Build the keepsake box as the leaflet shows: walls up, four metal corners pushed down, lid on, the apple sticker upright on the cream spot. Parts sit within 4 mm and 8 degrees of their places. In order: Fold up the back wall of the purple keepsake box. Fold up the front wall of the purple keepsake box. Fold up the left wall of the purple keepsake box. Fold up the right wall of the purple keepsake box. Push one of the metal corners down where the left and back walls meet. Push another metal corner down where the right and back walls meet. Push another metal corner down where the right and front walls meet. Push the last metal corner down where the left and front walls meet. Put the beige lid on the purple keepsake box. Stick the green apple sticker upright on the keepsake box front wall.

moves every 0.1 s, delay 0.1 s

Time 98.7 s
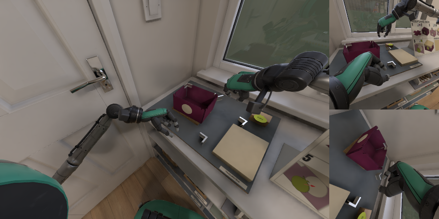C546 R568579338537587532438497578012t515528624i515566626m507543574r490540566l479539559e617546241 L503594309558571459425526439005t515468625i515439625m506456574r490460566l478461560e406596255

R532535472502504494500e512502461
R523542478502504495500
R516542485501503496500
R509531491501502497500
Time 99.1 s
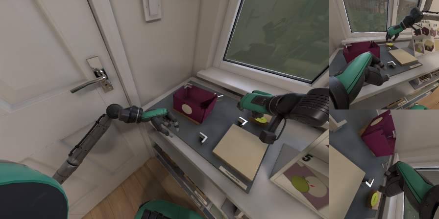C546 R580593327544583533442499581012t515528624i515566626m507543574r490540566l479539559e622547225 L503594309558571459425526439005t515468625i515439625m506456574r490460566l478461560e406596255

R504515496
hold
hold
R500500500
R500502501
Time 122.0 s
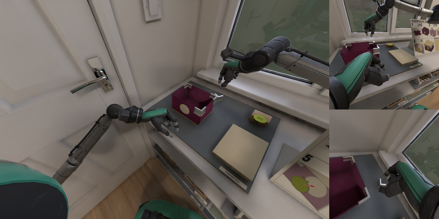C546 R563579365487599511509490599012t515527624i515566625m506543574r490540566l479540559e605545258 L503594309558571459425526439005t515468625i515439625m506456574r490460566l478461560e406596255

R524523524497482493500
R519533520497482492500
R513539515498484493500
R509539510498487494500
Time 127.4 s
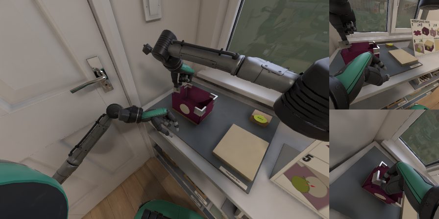C546 R510577359500600500567500574000t515538624i518554625m506545563r490543556l478541551e559532282 L503594309558571459425526439005t515468625i515439625m506456574r490460566l478461560e406596255

R492502498
hold
hold
hold
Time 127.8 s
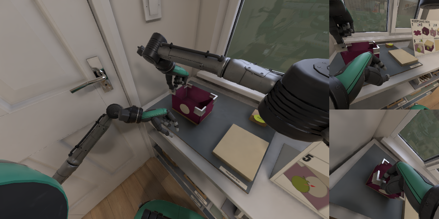C546 R506578358500600499571501571000t515538624i518554625m506545563r490543556l478541551e552533282 L503594309558571459425526439005t515468625i515439625m506456574r490460566l478461560e406596255

R499501499502507498500t504512496
R498503498504513496500
R497504497505515495500
R498503497504514495500
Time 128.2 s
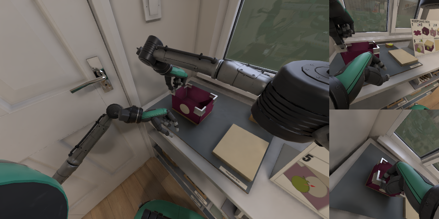C546 R506579358503600502578496562000t516538624i518554625m506545563r490543556l478541551e549533282 L503594309558571459425526439005t515468625i515439625m506456574r490460566l478461560e406596255

R498502498503510496500
R499501498
R500501499
R501500500500501500500
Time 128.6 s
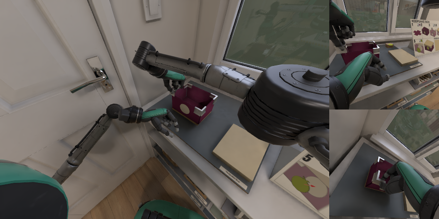C546 R505580357508600505584491553000t516538624i518554625m506545563r490543556l478541551e543534282 L503594309558571459425526439005t515468625i515439625m506456574r490460566l478461560e406596255

R500500500
hold
hold
hold
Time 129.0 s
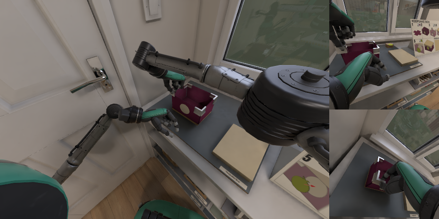C546 R505580357508600505585491552000t516538624i518554625m506545563r490543556l478541551e542534282 L503594309558571459425526439005t515468625i515439625m506456574r490460566l478461560e406596255

R502502499500495500500
R503504499500492501500
R504506499500493501500
R502505500
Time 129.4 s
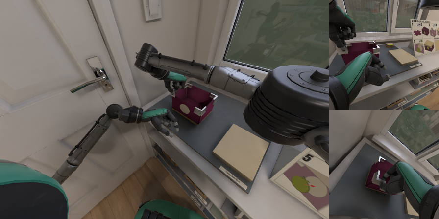C546 R506581357507600506581491558000t516538624i518554625m506545563r490543556l478541551e546535282 L503594309558571459425526439005t515468625i515439625m506456574r490460566l478461560e406596255

R501504500t504513496
R501503500
hold
hold
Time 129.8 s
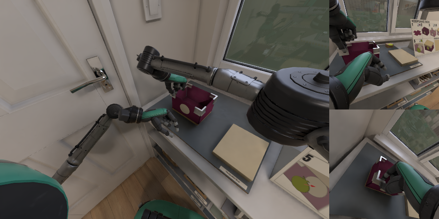C546 R507583357506600506580491559000t517538624i518554625m506545563r490543556l478541551e548536282 L503594309558571459425526439005t515468625i515439625m506456574r490460566l478461560e406596255

hold
R502502500500499501500
R504504500
R504505500
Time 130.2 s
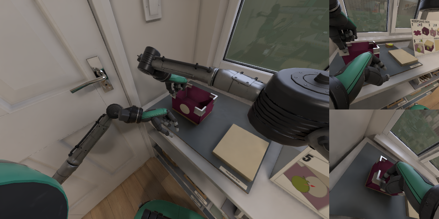C546 R507584357506600506580492560000t517538624i518554625m506545563r490543556l478541551e548536282 L503594309558571459425526439005t515468625i515439625m506456574r490460566l478461560e406596255

R501505500500499500500
R500506500
R500507500
R500507499e500500500
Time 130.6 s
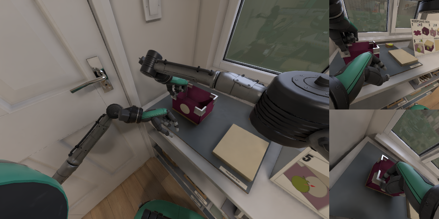C546 R508586357506600506579492560000t517538624i518554625m506545563r490543556l478541551e550537282 L503594309558571459425526439005t515468625i515439625m506456574r490460566l478461560e406596255

R500507499
R500506500
R500506500
hold
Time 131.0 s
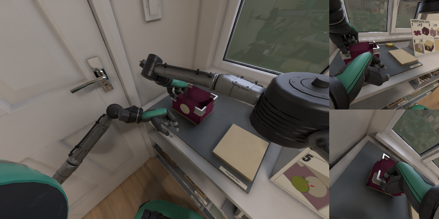C546 R508588357506600506579492560000t517538624i518553625m506545563r490543556l478541551e550538282 L503594309558571459425526439005t515468625i515439625m506456574r490460566l478461560e406596255

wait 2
Rt502507498i500493498
R500504500t500501500i500500501
Rt500499500i500501500
Rt500498500i500501499
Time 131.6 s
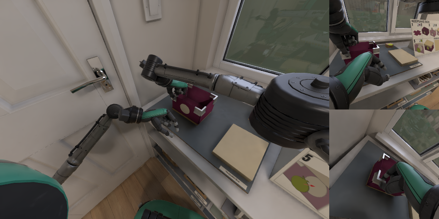C546 R508589357506600506579492560000t517537624i518556627m506545563r490543556l478541551e550538282 L503594309558571459425526439005t515468625i515439625m506456574r490460566l478461560e406596255

Rt500498500i500501499
Rt500498499i500502499
Rt500492500i499510500m500499504r500498503l500500502
Rt499493500i498511499m500498507r500499503l500499503
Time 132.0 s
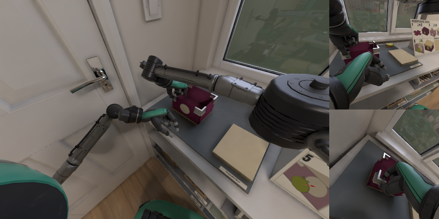C546 R508589357506600506579492560002t517534624i518557625m506545563r490543556l478541551e550538282 L503594309558571459425526439005t515468625i515439625m506456574r490460566l478461560e406596255

Rt499496500i498508500m500498507r500498506l501498506
Rt499499500i498502500m500500506
R501492499m500500502l500500503
R501479499m500500502r500500502l500500502
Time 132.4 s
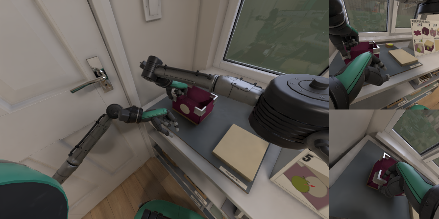C546 R508589357506600506579492560012t516528624i516567625m506543571r490541562l479539557e550538282 L503594309558571459425526439005t515468625i515439625m506456574r490460566l478461560e406596255

R509472493i500499500m500500502r500500502l500500502
R521474483501501500500r500500502
R534481474r500500502e550490495
R541487469502502500500m500501501e555491491
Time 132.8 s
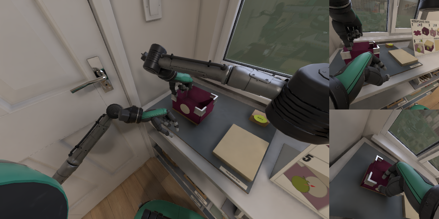C546 R513580353505600507580492560012t515528624i515566625m506543573r490541565l478539559e556535282 L503594309558570459425526439005t515468625i515439625m506456574r490460566l478461560e406596255

R543493466502502500500r500499501e555486486
R543499465502502500500e552482482
R543503465502502500500e548474478
R543506465502503500500e545478475
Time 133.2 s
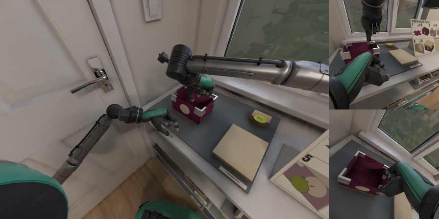C546 R530578340505599511581490558012t515528624i515566625m506543574r490540566l478539559e578529277 L503595309558571459425526439005t515468625i515439625m506456574r490460566l478461560e406596255

R543507465502503501500e544487472
R543508465501503501500e543497470
R543508465502503500500e541502468
R543508466502503500500e540504464
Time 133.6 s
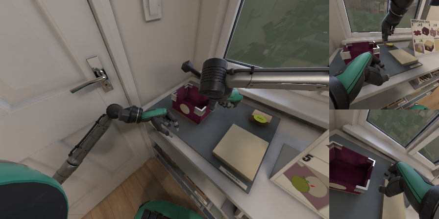C546 R546580326504599514583489554012t515528624i515566625m506543574r490540566l478539559e596523266 L503594309558570459425526439005t515468625i515439625m506456574r490460566l478461560e406595255

R539507469502503500500e534504465
R532506474501502500500e528505468
R522505482501502500500e517502478
Re507501490
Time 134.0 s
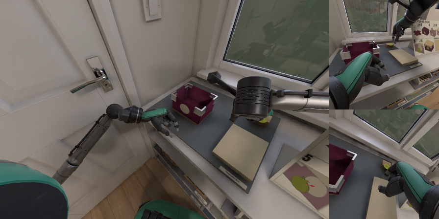C546 R561583315504598517585487552012t515528624i515566625m506543574r490540566l478539559e609525253 L503594309558571459425526439005t515468625i515439625m506456574r490460566l478461560e405596255

R502500498
hold
hold
Li500499500
Lt514494499i499489501m500501504r500500501
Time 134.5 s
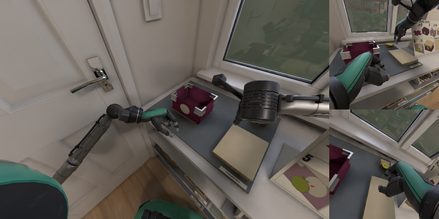C546 R562583314504598518585487551012t515528624i515566625m506543574r490540566l478539559e612526250 L503594309558571459425526439005t515468625i515439625m506456574r490460566l478461560e406596255

Lt538479491i498458498m498491530r500499517l501501504
Lt548461477i504437486m496449551r496473548l497492529
Lt534449462i507439476m495405531r492421546l487457544
Lt503447457i510463478m500408499r493403514l477425524
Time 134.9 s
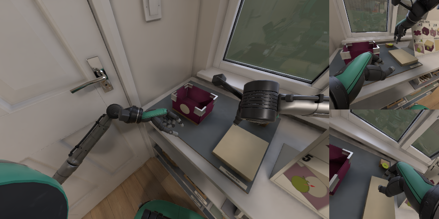C546 R562583314504598517585487551012t515528624i515566625m506543574r490540566l478539559e612525250 L503594309558571459425526439012t553449617i514398624m504445609r490458589l481462569e406596255

Lt494467471i508484487m503446480r497425483l484430498
Lt490485488i505494494r501477488l495463487
Lt498501502i499507507m501499499r501497497l500486490
Lt496513510i492536523m499535517r501521512l501502501
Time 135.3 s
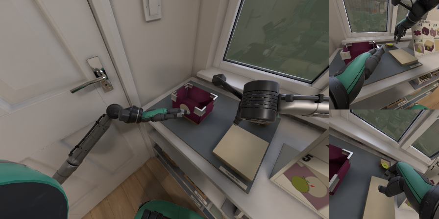C546 R562583314504598517585487551012t515528624i515566625m506543574r490540566l478539559e612525250 L503594309558571459425526439026t561398575i525361601m504353608r483361603l459385592e406596255

Lt489527513i491570526m500585505r503569509l507539513
Lt477539508i495573515m501592469r506592475l515573496
Lt468544498i500554501m502561453r506569450l515568467
Lt477531494i501527496r503526455l504537458
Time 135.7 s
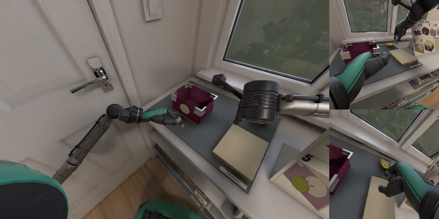C546 R562583314504598517585487551012t515528624i515566625m506543574r490540566l478539559e612525250 L503594309558571459425526439000t547423588i516424629m505437612r487434612l473424603e406596255

Lt487517494i500509498l505508473
Lt493505495m500501494r500500494l504500492
Lt497502497i500503499l502500497
Rt514505500i500508501m500500505r500500501 Lm500500497l501500499
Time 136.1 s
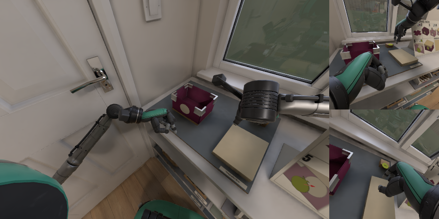C546 R562583314504598517585487551012t515528624i515566625m506543574r490540566l478539559e612525250 L503594309558571459425526439000t523455582i517450625m506457578r490460567l477461561e406596255

Rt538523492i500535497m498511532r500500516l500499506 Lt499501499
Rt549542477i506562484m496554551r496526548l497507530
Rt535555462i507559477m495598527r493577547l487542544
Rt502556456i509537478m500596493r493597516l478575523
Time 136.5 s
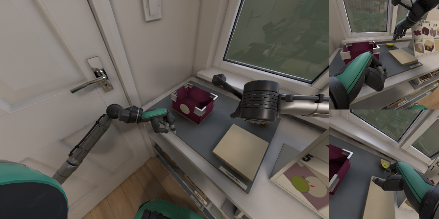C546 R562583314504598517585487551016t553548617i516602623m504557610r490541588l480539570e612525250 L503594309558571459425526439000t521456580i517453624m506457575r490460566l478461560e406596255

Rt492535471i507517485r497573487l484570498
Rt490517486i504504496m503511492l494533489
Rt496502499i499494507m501495504r500510491l500510493
Rt496487509i491462525m499458519r500481511l501495503
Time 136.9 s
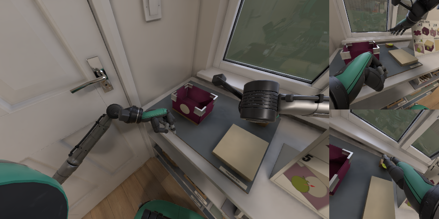C546 R562583314504598518585487551029t560601575i526640600m504650606r483638604l459614593e612525250 L503594309558571459425526439000t521456580i517453624m506457575r490460566l478461560e406596255

Rt489472514i491430526m500413503r504429513l507462511
Rt479460509i495422514m502408466r507405479l516429492
Rt469458497i499450501m503443450r506428453l516435465
Rt477471493i500477497m502482464r504472454l519469460
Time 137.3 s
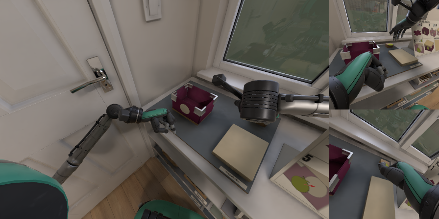C546 R562583314504598517585487551000t546577588i516574629m504561611r487568613l459569603e612525250 L503594309558571459425526439000t521456580i517453624m506457575r490460566l478461560e406596255

Rt486484496r501496479l506496475
Rt494495497i501496499m500499497r500500492l501500492
Rt498498498i500498499l500500496 B500500499
Rt498498499i500498499 B496501490
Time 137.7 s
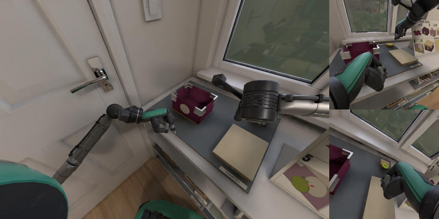C546 R562583314504598517585487551000t523547582i517552626m506543575r490540567l478539561e612525250 L503594309558571459425526439000t521456580i517453624m506457575r490460566l478461560e406596255

Rt498498499i500498499 B489504474
B481507455
B476510442
B472511434
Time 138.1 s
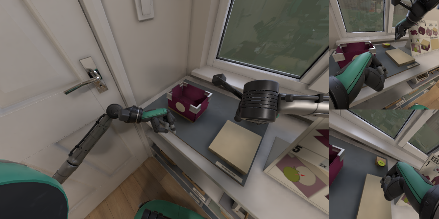C546 R562584314504598517585488551000t522544580i517546624m506543575r490540566l478539559e611525249 L503595309558570459425525439000t521456580i517453624m506457575r490460566l478461560e405595254

Ri500502501 B472512432
B474510437
B480508450
B486505467
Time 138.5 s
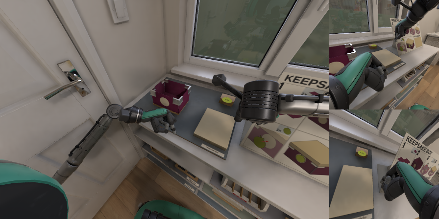C546 R562583314504598518585487551000t521544580i518547624m506543575r490540566l478539559e612526250 L503594309558571459425526439000t521456580i517453624m506457575r490460566l478461560e406596255

hold
hold
hold
hold
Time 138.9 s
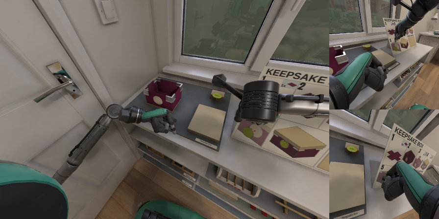C546 R562583314504598518585487551000t521544580i518548625m506543575r490540566l478539559e612526250 L503594309558571459425526439000t521456580i517453624m506457575r490460566l478461560e406596255

hold
L512496511499498503500
L526494524498495507500
L537496534497493509500
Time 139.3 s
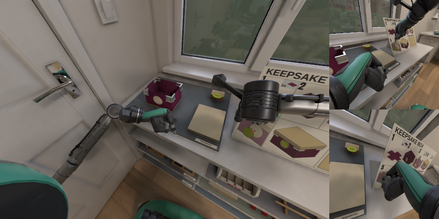C546 R562583314504598518585487551000t521544580i518548625m506543575r490540566l478539559e612526250 L504594310557571459425524438000t521456580i517453624m506457575r490460566l478461560e407596257

L541501538497493510500
L543504539497493511500
L544505540497492511500
L544506539497492511500
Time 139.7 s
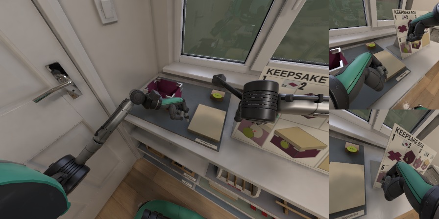C546 R562583314504598517585487551000t521544580i518548625m506543575r490540566l478539559e611525250 L520594324550577460428511432000t521456580i517453624m506457575r490460566l478461560e420594276

L544507540498492511500
L544506540498492511500
L543507540498491511500
L544507539497492511500
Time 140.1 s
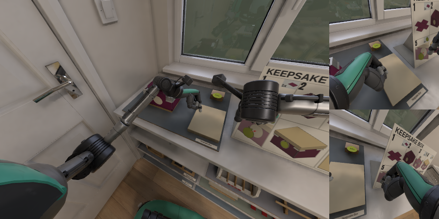C546 R562583314504598517585487551000t521544580i518548625m506543575r490540566l478539559e611525250 L537597340542582461434498425000t521456580i517453624m506457575r490460566l478461560e439588291

L543508538498492510500e550462525
L538510533498493509500e545462519
L528512527499494508500
L516510515500496505500
